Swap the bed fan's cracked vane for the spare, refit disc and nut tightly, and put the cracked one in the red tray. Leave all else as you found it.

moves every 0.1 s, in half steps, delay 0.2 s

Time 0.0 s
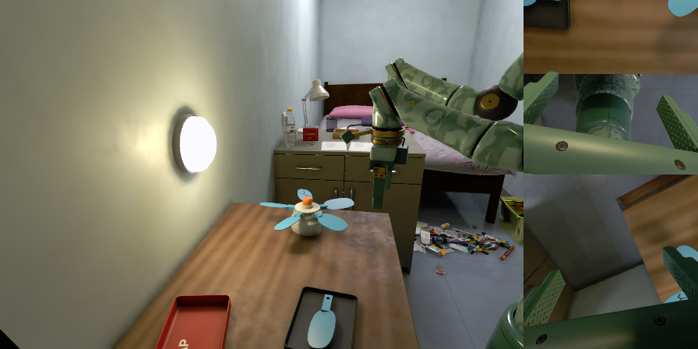C520 R610574518500600501452500412110e651538461 L568584421500600500547500588110e608541363

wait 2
L494500499500502503500
L487502500498506507500
L478504497497510512500e491500495
L468506498496514518500e491500492
R502498499 L459508497496520524500e486498488
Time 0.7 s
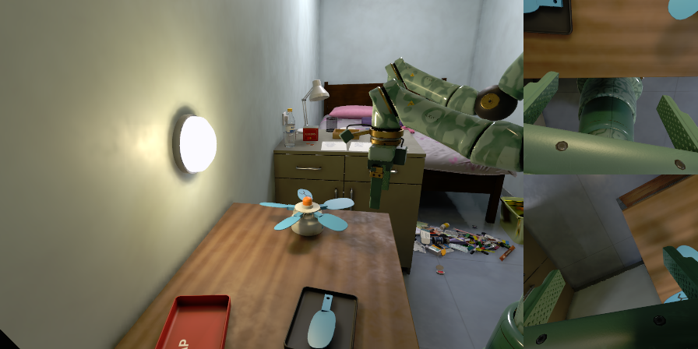C520 R610574518500600501452500412110e651538461 L565584421496600499551503586110e606541362

L446506497494524531500e480498485
L436504497490530536500e476498483
L425502496487538541500e472496481
L415494499483544546500e470494478
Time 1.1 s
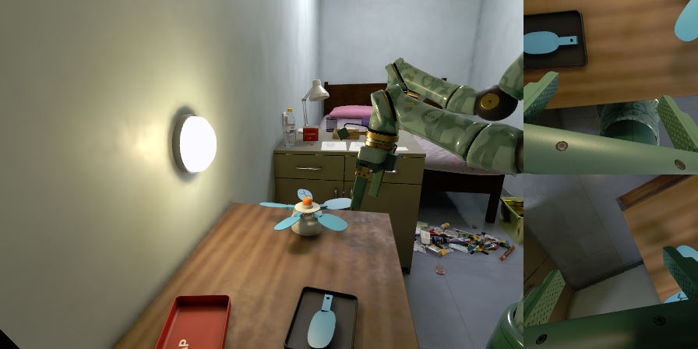C520 R610574518500600501452500412110e651539461 L552586421471596496565523573110e602541359

L406486500478552553500e467492475
L401478504472560558500e465492472
L401468510464568564500e465490469
L403458516455576569500e463488466
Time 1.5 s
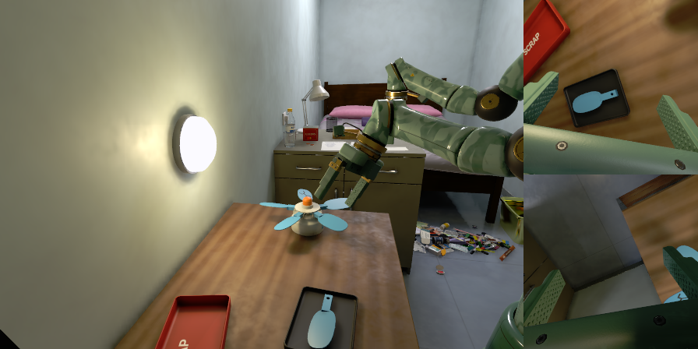C520 R610574518500600501452500412110e651538461 L535584421440580498572555543110e595539355

L415454524445582572500e460486463
L431454532433588573500e461484460
L451460538421592578500e459480458
L476472547412596579500e459476458
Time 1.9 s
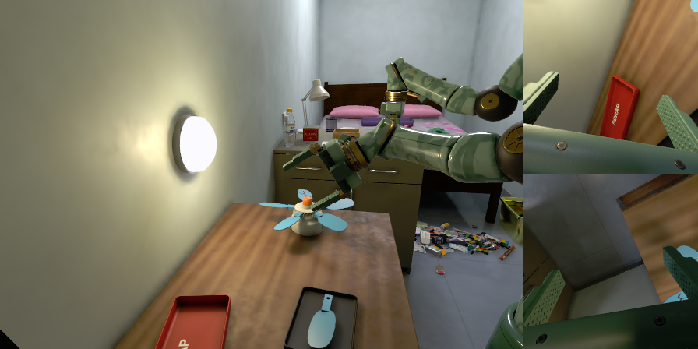C520 R610574518500600501452500412110e651539461 L517575426412544520539589477110e587536348

L505478567417596576500e458472469
L537472598431598567500e457466488
L564468613442596559500e455460505
L580478605444594555500e456456512
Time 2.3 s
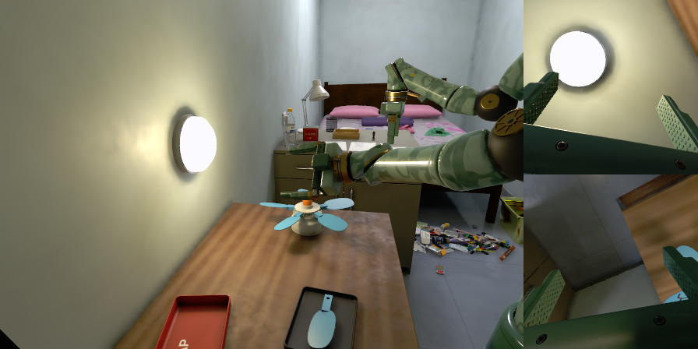C520 R610573518500600501452501412110e651539461 L518569444430519568449553432110e578530343

L587496581444592555500e459454512
L585514550442590556500e462452513
L578530518441588557500e462450510
L565540489441584554500
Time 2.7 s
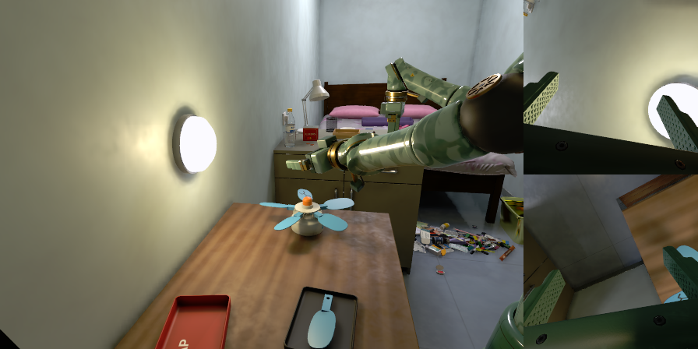C520 R610574518500600501452501412110e651538461 L534569458469530590406506465110e569521346

L548550464438580551500
L528550442440574547500
L510548423441570542500e477456506
L495542410441564539500e481460505
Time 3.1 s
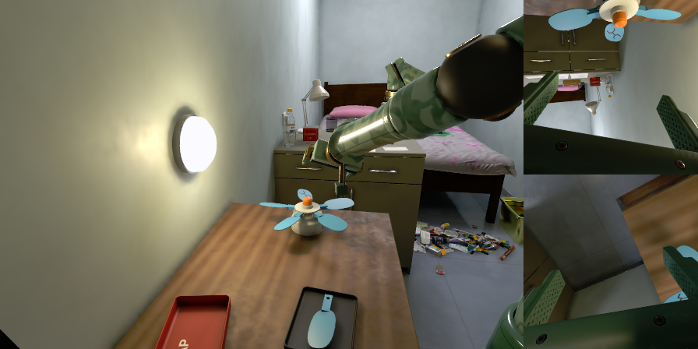C520 R610574518500600501452500412110e651539461 L544580449504566575413465535110e562510347

L481534402445558533500e481458505
L472522403448550528500e482458506
L466512405450544524500e484462505
L462502410454536519500e488464504
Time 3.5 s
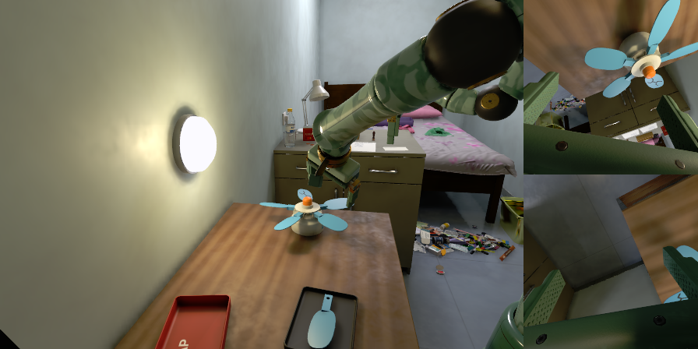C520 R610574518500600501452500412110e651538461 L540587431509589545442468575110e558502348

L463496415457530516500e490470503
L466490425463524514500e492474503
L470488437469520509500e494478505
L473486450475514507500e495480504
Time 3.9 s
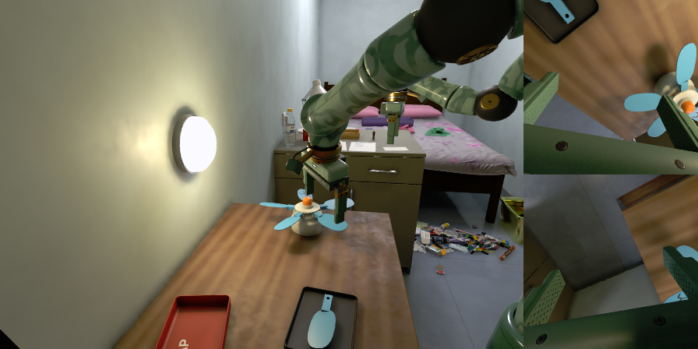C520 R610574518500600501452501412110e651538461 L532586413504599515465487593110e556496348

L481490464481510505500e497486502
L490492477488506504500
L496496488
hold
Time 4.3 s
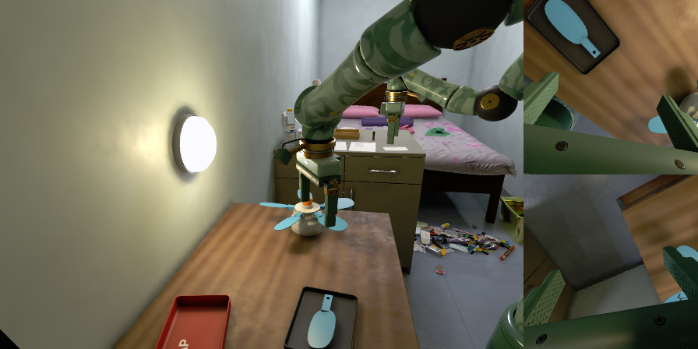C520 R610574518500600501452500412110e651539461 L527584405500600500473500596110e555493348

L502498499499500498500
hold
hold
hold
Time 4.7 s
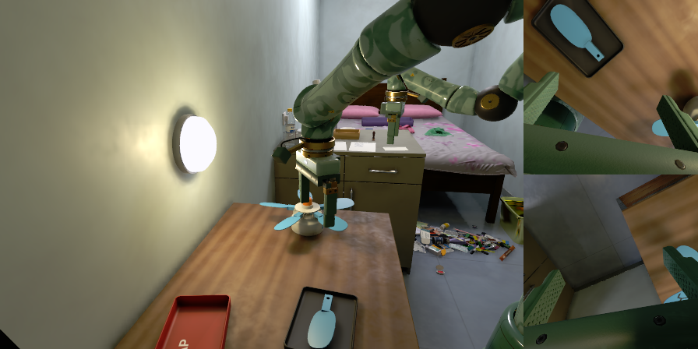C520 R610574518500600501452500412110e651539461 L527584405500600500473500596110e555492348

R502498499502498499500
R500496497503494498500
R500496497505490496500
R500494497506488495500
R499492496509482493500
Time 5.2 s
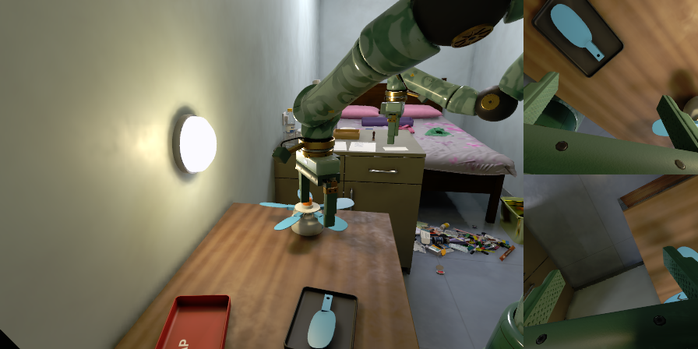C520 R610573518501600502455502411110e652539461 L527584405500600500473500596110e555492348

R501490494511478489500e512504503
R502490493514474486500e517506505
R505490496518468484500e518508501
R509488498521460478500e519510498
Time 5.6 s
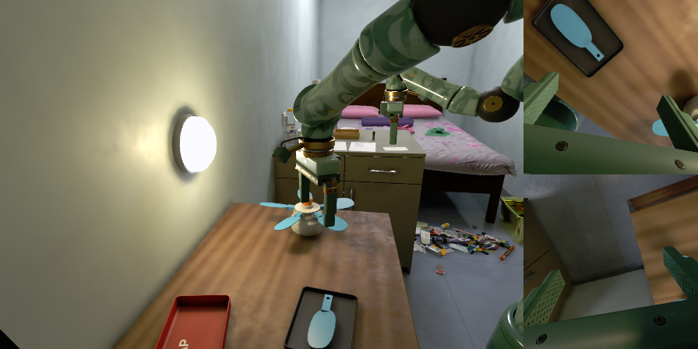C520 R610571517508599512471514405110e654540461 L527584405500600500473500596110e555492349

R517486505525450470500e524510499
R529482520533438458500
R541472542542428444500
R547458560548424432500e548516503
